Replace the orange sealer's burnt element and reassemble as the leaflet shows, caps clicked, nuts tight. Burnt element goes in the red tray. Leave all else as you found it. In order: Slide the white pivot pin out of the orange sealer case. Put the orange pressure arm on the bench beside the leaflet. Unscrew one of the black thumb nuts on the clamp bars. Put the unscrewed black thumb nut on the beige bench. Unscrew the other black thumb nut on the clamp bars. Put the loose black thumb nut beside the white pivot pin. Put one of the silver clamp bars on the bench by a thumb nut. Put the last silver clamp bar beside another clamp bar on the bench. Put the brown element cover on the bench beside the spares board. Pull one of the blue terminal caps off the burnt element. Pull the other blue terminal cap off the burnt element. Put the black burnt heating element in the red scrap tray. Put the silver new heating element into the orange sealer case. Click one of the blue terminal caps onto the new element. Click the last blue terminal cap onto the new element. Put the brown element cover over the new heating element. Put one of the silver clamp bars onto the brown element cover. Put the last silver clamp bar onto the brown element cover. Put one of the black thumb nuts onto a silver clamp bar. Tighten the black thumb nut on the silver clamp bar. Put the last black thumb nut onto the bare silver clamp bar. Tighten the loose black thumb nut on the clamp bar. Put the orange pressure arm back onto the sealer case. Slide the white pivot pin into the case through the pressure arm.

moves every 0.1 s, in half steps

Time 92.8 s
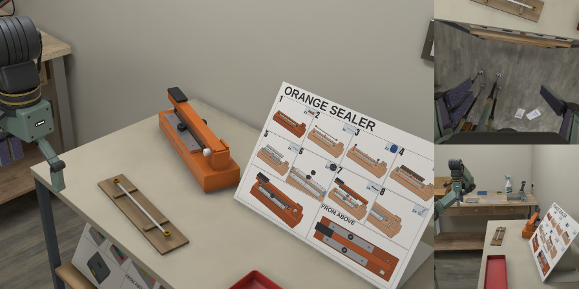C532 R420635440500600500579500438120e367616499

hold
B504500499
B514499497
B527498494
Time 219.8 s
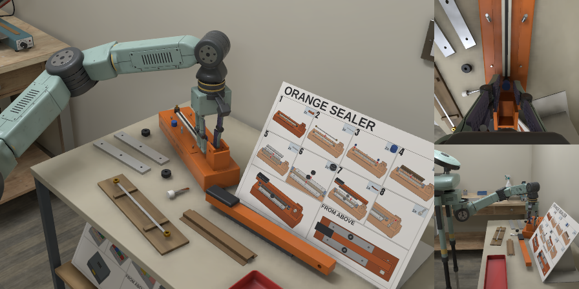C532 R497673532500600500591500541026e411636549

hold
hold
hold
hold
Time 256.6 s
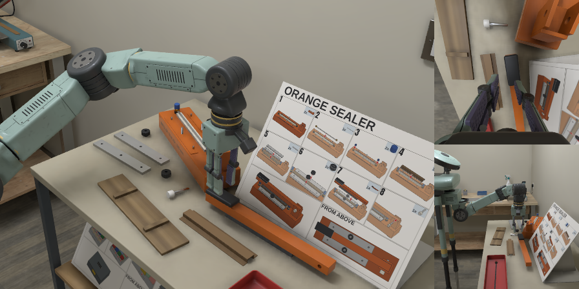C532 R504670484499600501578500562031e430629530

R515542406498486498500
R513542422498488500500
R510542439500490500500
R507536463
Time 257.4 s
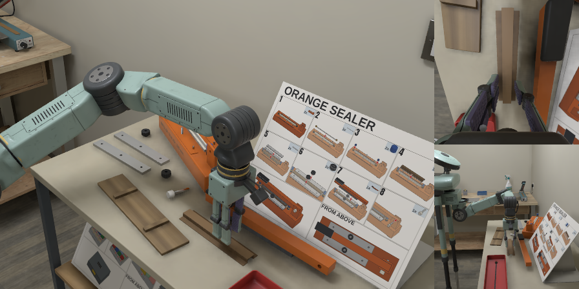C532 R508683464500600500572500570031e439633522

hold
R500502500
R500514500
R500528500
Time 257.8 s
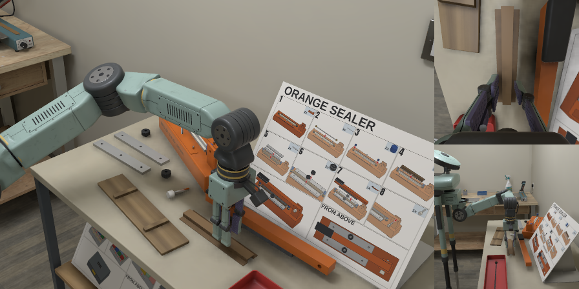C532 R508685464500600500572500570031e439634522

R502530500
R500522500
R500512500
R500506500
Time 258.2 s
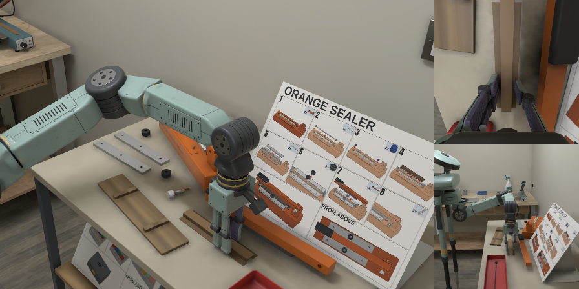C532 R508689464500600500572500570031e440636523

R500502500
R500500500500500500485
hold
R500500500
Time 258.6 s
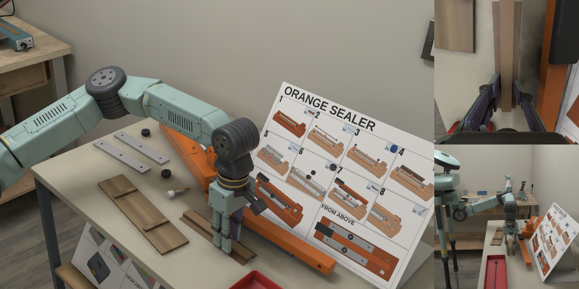C532 R508690464500600500572500570024e440636523

hold
hold
hold
R500500500500500500494
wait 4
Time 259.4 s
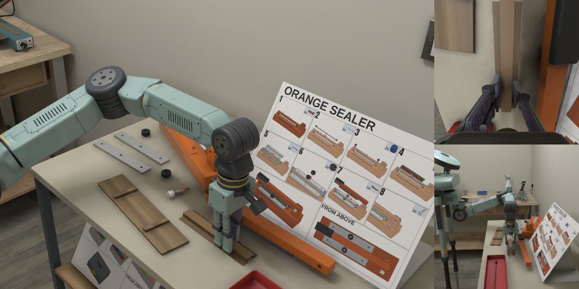C532 R508690464500600500572500570021e440636523

R500480502
R498456504
R495434515500502500500
R495422529500504500500
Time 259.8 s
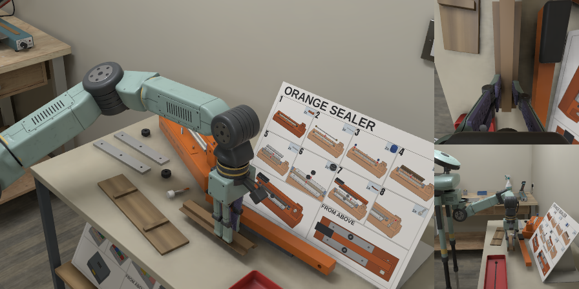C532 R507681465500600500572500569021e438632522

R490418547500506500500
R486428564500506500500
R483442576500508500500
R482450584500510500500
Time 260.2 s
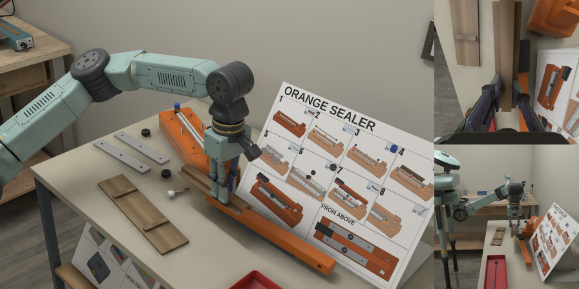C532 R504665478501600500576500565021e431626527

R480460588500510502500
R481468592502510502500
R481476592502512500500
R479480594500512500500
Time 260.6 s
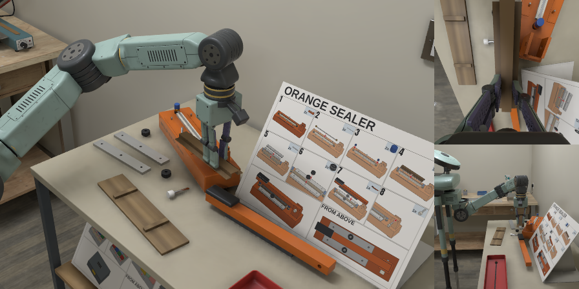C532 R500658496501600500580500560021e422625535

R479482594500510502500
R481486596502510502500
R479490596502512500500
R479494596500512500500
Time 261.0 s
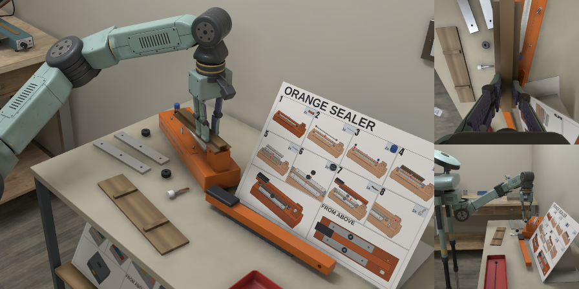C532 R495654520500600500586500551021e414626542

R479500598500512500500
R479510596502510500500
R480526588502510500500
R483538578502510500500
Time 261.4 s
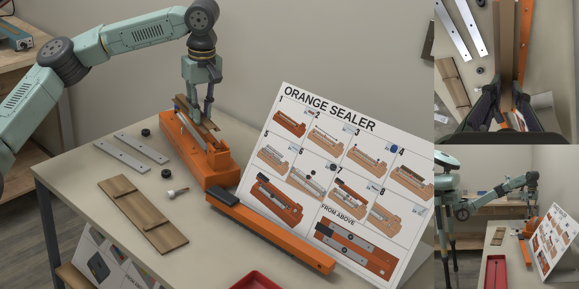C532 R490657540501600500590500544021e407630548

R488550559500506500500
R493552535500504500500
R496544516
R499530506
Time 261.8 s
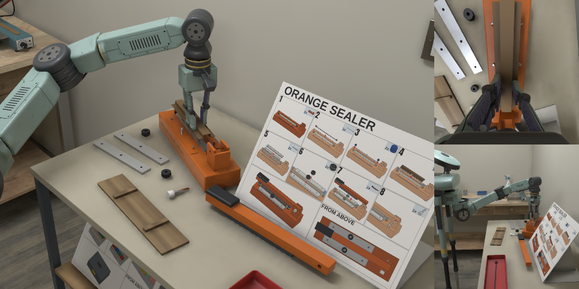C532 R488667550501600500591500541021e402636553

R500514502
R500504500
hold
R500500500
hold
R502504498
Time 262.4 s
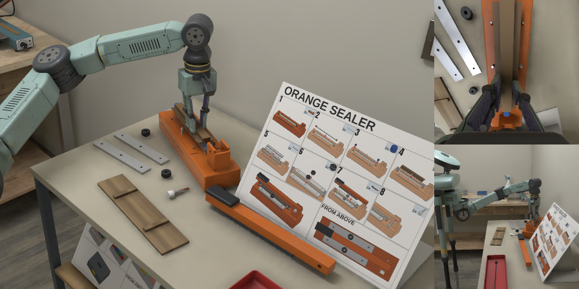C532 R488669550501600500591499541021e402637554

R502508496500500502500
R502516496
R500522498
R500522500
